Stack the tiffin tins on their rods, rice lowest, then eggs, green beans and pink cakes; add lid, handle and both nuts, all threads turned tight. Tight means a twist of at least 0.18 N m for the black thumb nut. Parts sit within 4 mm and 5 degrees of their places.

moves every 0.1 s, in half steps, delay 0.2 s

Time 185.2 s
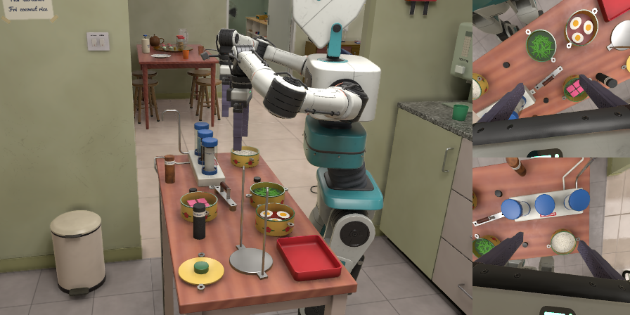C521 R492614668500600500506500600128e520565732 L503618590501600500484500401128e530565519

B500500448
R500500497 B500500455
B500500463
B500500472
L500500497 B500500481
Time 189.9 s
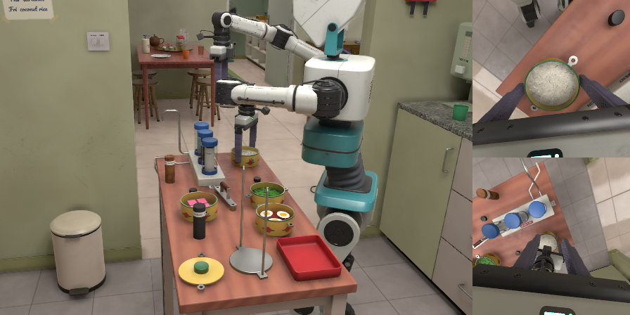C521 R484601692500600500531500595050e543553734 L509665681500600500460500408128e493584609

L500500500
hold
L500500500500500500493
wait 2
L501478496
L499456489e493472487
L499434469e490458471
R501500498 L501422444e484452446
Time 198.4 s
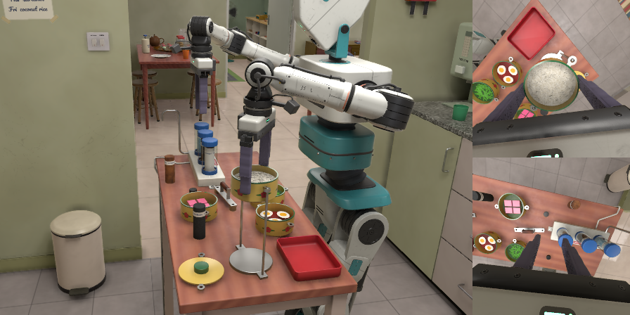C521 R471601616500600500471500596050e495553685 L514615505500600501464500407115e587565498

L500572500
L500584500
L502590501
L500590503e503522497
L500588503e498516499
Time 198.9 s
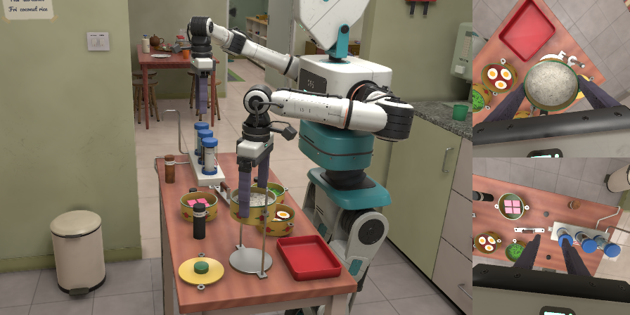C521 R471601616500600500471500596050e495553685 L514633505500600500464500407115e588570497

L500586500
L500574500
L500560500
L500540503
L502528501500500500513
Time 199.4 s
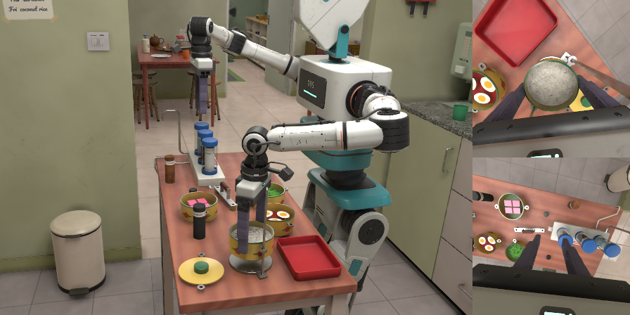C521 R471601616500600500471500596050e495553685 L514657505500600501464500407115e587577496

L500512500
L500502500
hold
hold
hold
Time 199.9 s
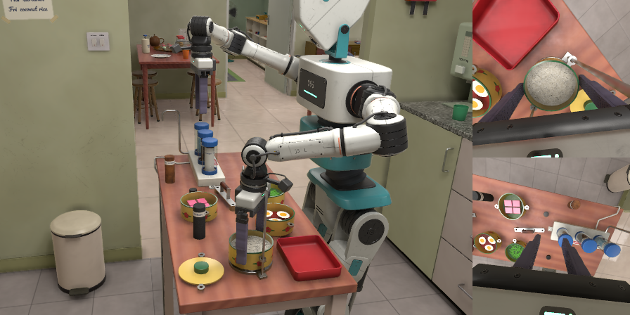C521 R471601616500600500471500596050e495553685 L513663505500600501464500407128e586579496

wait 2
L500478500
L500454500
L500428500
L502412501e510470500
L507412516500496500500
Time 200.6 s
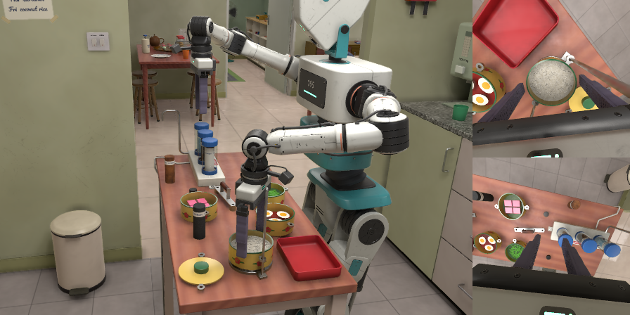C521 R471601616500600500471500596050e495553685 L514656506500600501464500407128e587578496

L515424538500494500500
L525456564500492500500
L535486584500488497500
L538504593501486498500
L537514594501486498500
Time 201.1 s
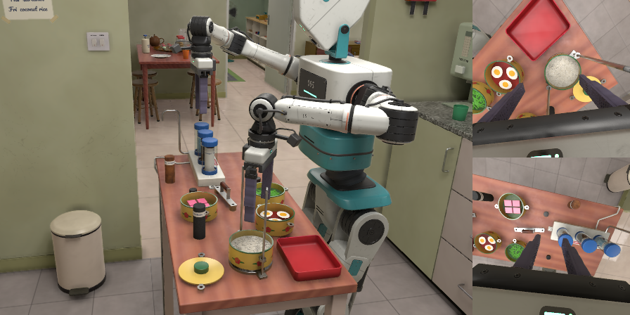C521 R471601616500600500471500596050e495553685 L518638516499600500469500405128e590572496

L538528593501486498500
L535538590501486498500e479498504
L533542583501486498500e473500504
L529540575503488500500e472500506
L520540552503492500500e475508506
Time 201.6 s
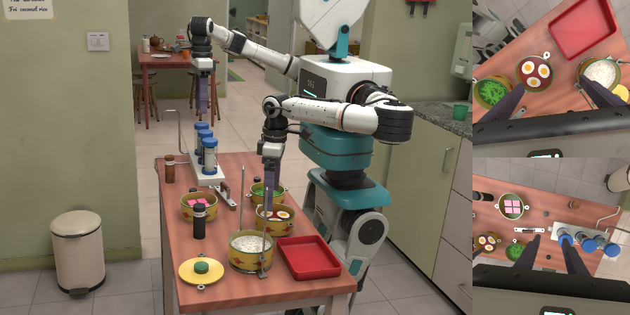C521 R471601616500600500471500596050e495553685 L528644542500600499482499402128e588572496

L510534526
L504522511
hold
hold
hold
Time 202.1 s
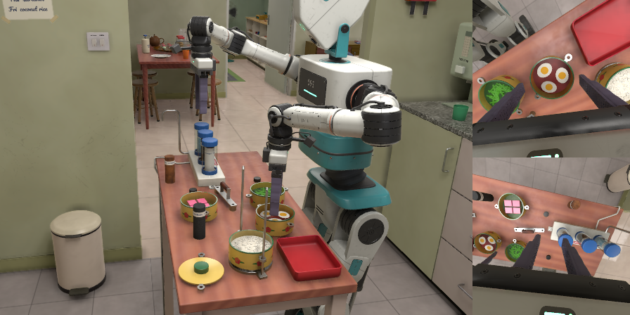C521 R471601616500600500471500596050e495553685 L532652551500600500487500401128e583574497

L500506497
L501514496
L501526498
L500536500
L500538500
L500534500
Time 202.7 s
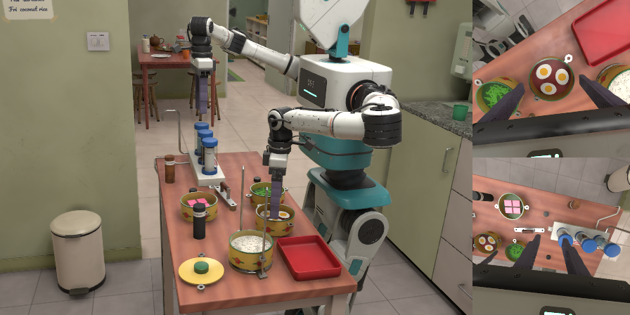C521 R471601616500600500471500596050e495553685 L532656551500600501487501401128e583575497

L500528500
L498520499
L500512500
hold
hold
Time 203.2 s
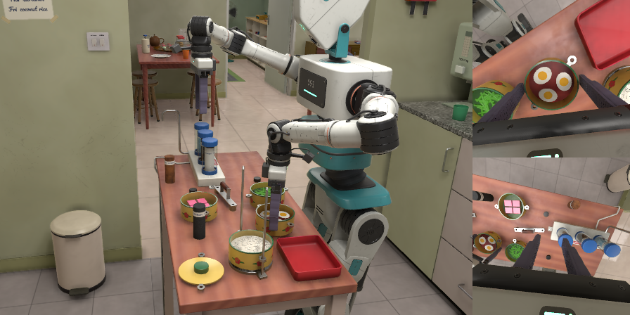C521 R471601616500600500471500596050e495553685 L532664551500600500487500401128e581579498

L500500500500498500481
hold
hold
hold
hold
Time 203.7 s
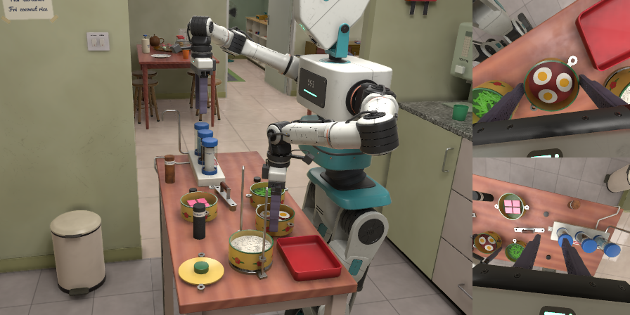C521 R471601616500600500471500596050e495553685 L532665551500600500488500401124e581579498

hold
L500500500500502500493
hold
hold
L498480499
L498456496
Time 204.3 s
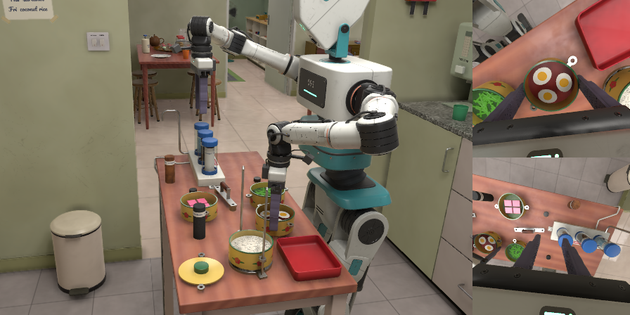C521 R471601616500600500471500596050e495553685 L532665551500600500487500401115e581579498

L494428488499502502500e518468497
L492408478500504500500
L488400470500506500500
L486402466500506500500
L486402466498506499500
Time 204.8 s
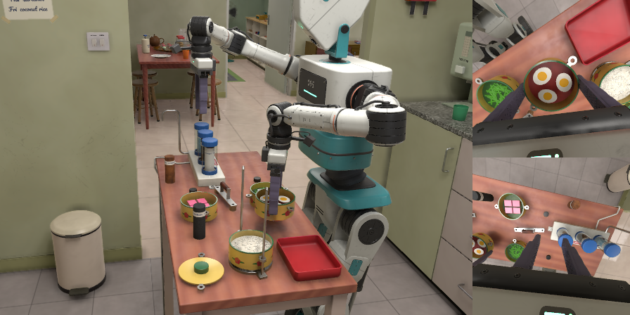C521 R471601616500600500471500596050e495553685 L530648547500600501485501401115e585573497

L486402466498506499500
L485402467499506502500e507470503
L486402466499506502500e503468505
L486402466500508500500e497470507
L485404465500508500500e492468509
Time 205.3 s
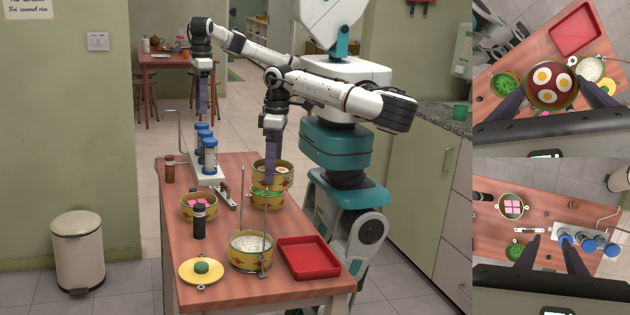C521 R471601616500600500471500596050e495553685 L527621538500600501479501402115e589566497

L481412457499506502500
L479426447499506502500
L473458432498506499500
L468486422498506499500
L474500433499504502500
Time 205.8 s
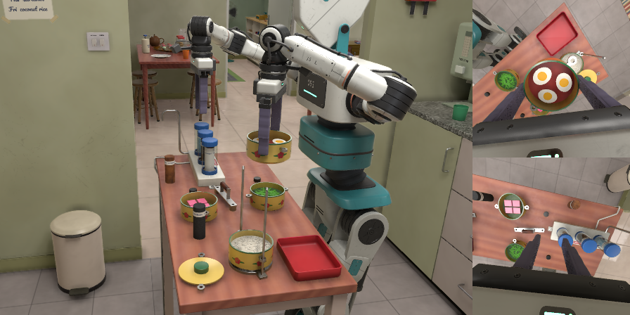C521 R471601616500600500471500596050e495553685 L522598525500600501472501404115e587559499

L484502453499502502500
L490502477
L497500495
hold
hold
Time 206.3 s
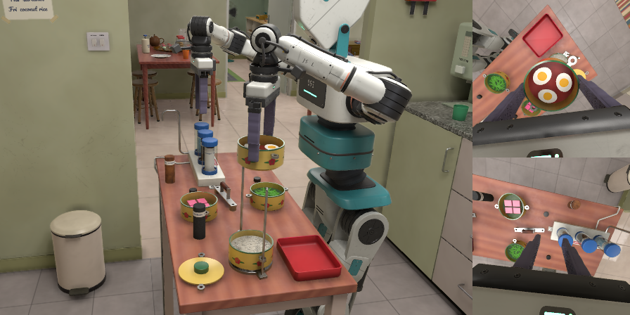C521 R471601616500600500471500596050e495553685 L517598512500600501469501405115e584559500

L492502481499504502500
L484510466499508502500
L484528469500506500500
L489544478500504500500
L496548489e512512494
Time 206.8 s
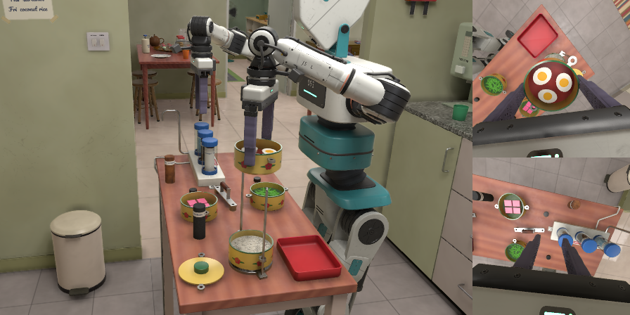C521 R471601616500600500471500596050e495553685 L515600507500600500466500406115e584560500

L500548497
L500536503
L500524503
L500516500
L500514500
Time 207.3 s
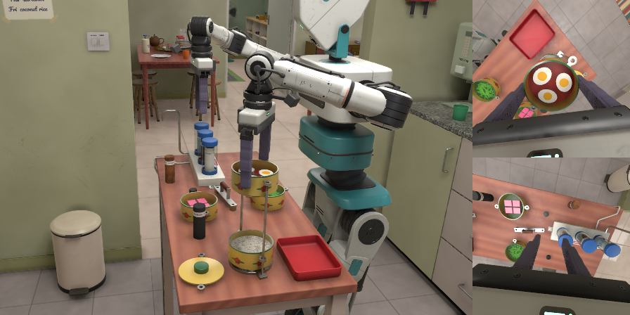C521 R471601616500600500471500596050e495553685 L514612505500600500465500406115e586564498

L502508501
hold
hold
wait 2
L500520500
L500546500
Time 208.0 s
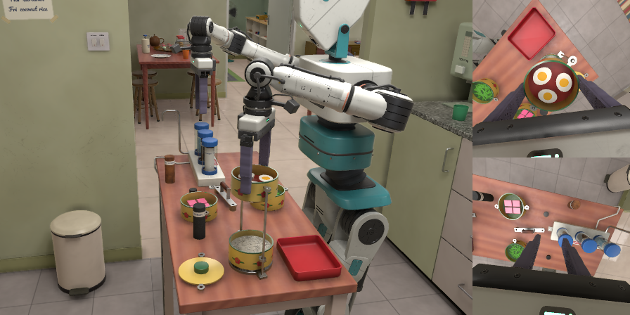C521 R471601616500600500471500596050e495553685 L514615505500600500465500406115e586566498

L500568500
L500580500
L500586500
L500584500e503522497
L500572500e501514498
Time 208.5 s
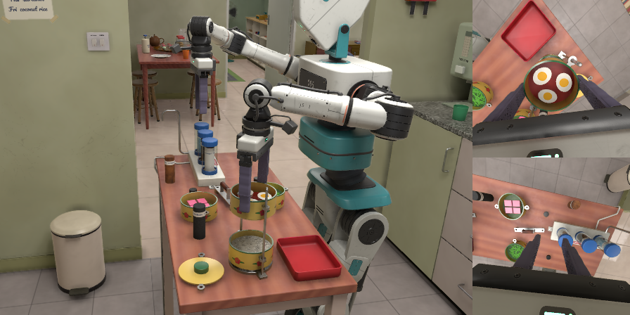C521 R471601616500600500471500596050e495553685 L514630505500600500465500406115e588571497

L502556501e501514498
L502540501e501512498
L500526500500500500513e497504500
L500512500
L499502502
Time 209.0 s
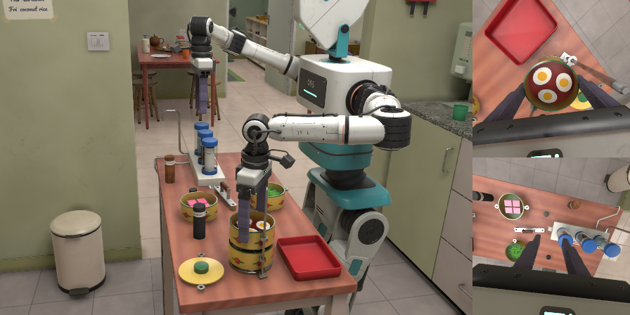C521 R471601616500600500471500596050e495552685 L514649505500600500465500406115e588576496

hold
hold
hold
L501478498
L502454501
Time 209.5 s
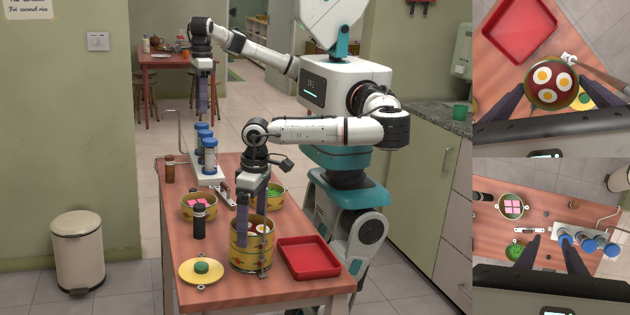C521 R471601616500600500471500596050e495553685 L513650505500600500465500406128e587576496

L503428515
L505410529
L509408546
L512414561
L513416570e488464508
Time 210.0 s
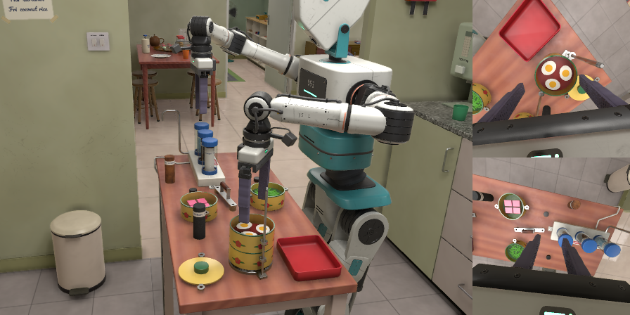C521 R471601616500600500471500596050e495553685 L514633510500600500465500406128e588572496

L512416571500498500500
L512418571
L513428573
L516466582
L517508591
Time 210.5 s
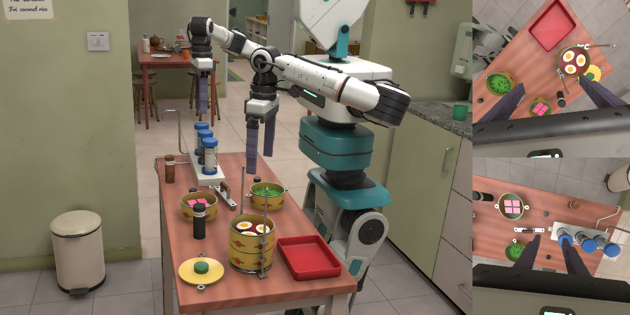C521 R471601616500600500471500596050e495553685 L518610529499600500466499406128e584563499

L515544589501498498500e474492510
L513564585
L515570584
L515572584
L513572583
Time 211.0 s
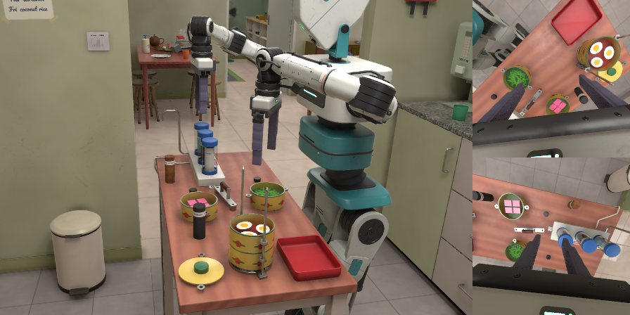C521 R471601616500600500471500596050e495553685 L522617553500600499467499406128e577559502

L513570583
L516570582503498500500e440508533
L516570582
L513568580
L512564574
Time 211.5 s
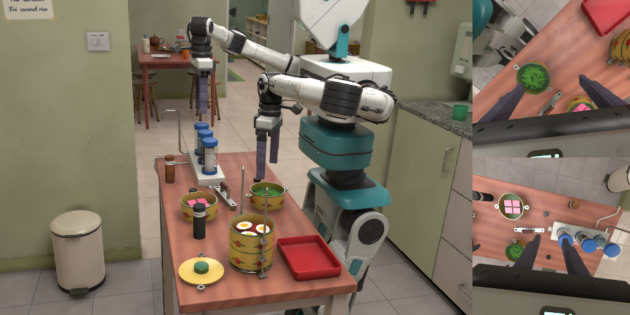C521 R471601616500600500471500596050e495553685 L526637576500600499468500405128e561562509

L508556550
L506544525
L502524507
hold
L500500500
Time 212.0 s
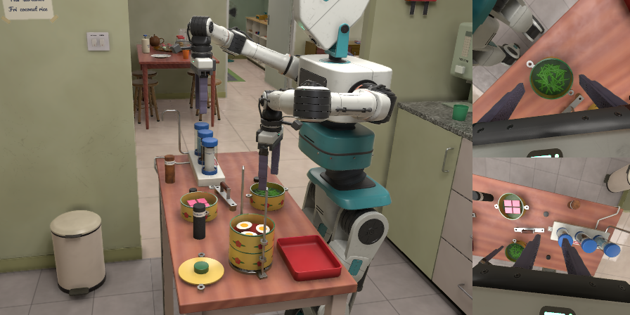C521 R471601616500600500471500596050e495553685 L528652590500600500467500405128e546568520

hold
L500502500
L498506499500498500500
L497514500
L497526500
L498536499e495510503
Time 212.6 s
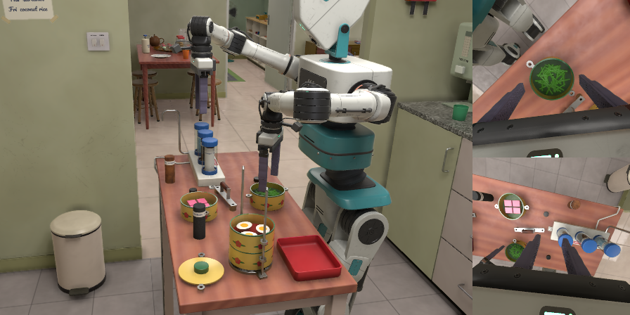C521 R471601616500600500471500596050e495553685 L528653590500600500468500405128e546569519

L500536500e493512505
L500532500
L500528500
L500522500
L500512500
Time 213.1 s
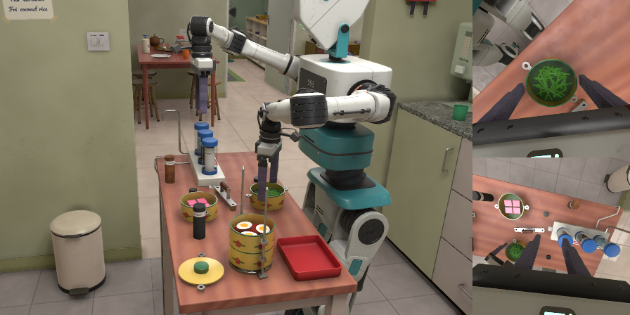C521 R471601616500600500471500596050e495553685 L528662590500600500468500405128e545573520

hold
hold
L500500500500500500481
hold
hold
hold
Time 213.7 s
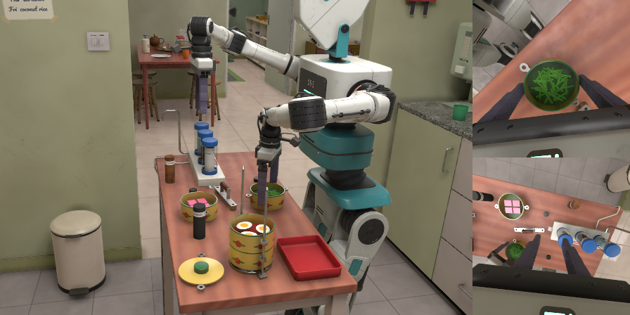C521 R471601616500600500471500596050e495553685 L528665590500600500468500405128e544575521

hold
hold
L500500500500500500493
L500500500500500500504
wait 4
L500480497500502500500
L499456492500506500500
L496438473500516500500
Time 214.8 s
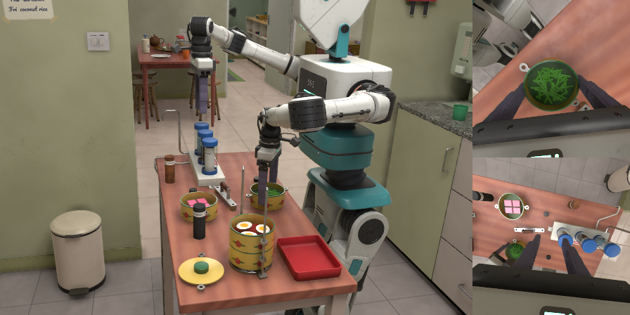C521 R471601616500600500471500596050e495553685 L528665590500600500468500405115e544575521

L493428458499526502500
L490426448499532502500
L490430443500534500500
L489434440500536500500
L489434440499536502500
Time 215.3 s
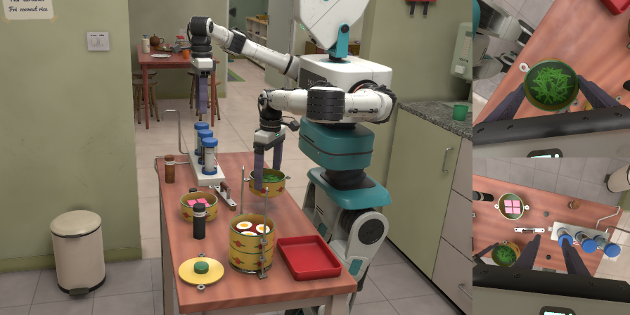C521 R471601616500600500471500596050e495553685 L526647580500600500448500414115e553567513

L489434440497536500500e550478476
L489434440498536499500e546480481
L488432442498536499500
L491434441499538502500
L491434441499538502500
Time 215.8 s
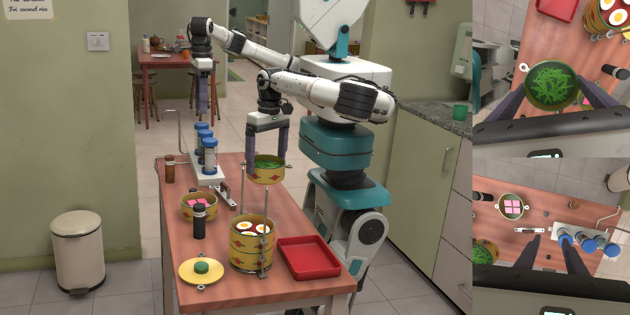C521 R471601616500600500471500596050e495553685 L523629563500600500422500437115e569562505

L489434440500536500500
L488434442498536499500
L490436443497536500500
L488440439499536502500e521488496
L489448434500536500500
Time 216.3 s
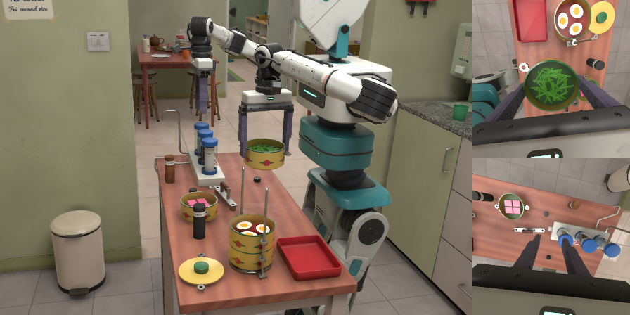C521 R471601616500600500471500596050e495553685 L521610547500600500405500469115e577560502

L488458432499536502500
L487468427499536502500
L486476422499536502500e514490498
L484484421499536502500e513488500
L486492419499536502500e507500498
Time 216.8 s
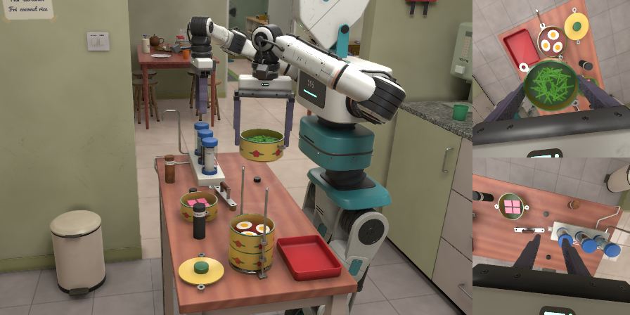C521 R471601616500600500471500596050e495553685 L518599528500600501400500503115e581560501

L487498420498534499500e501506498
L489500434497528500500e498504499
L491500454499520502500e497500500
L495498478499510502500
hold
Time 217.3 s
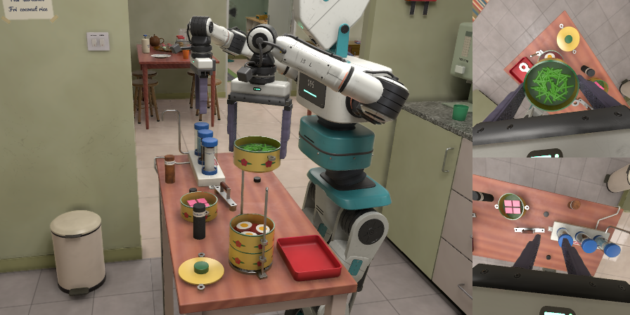C521 R471601616500600500471500596050e495553685 L514598507500600500406500533115e583559500

hold
hold
hold
hold
L498514499
L498532499500502500500
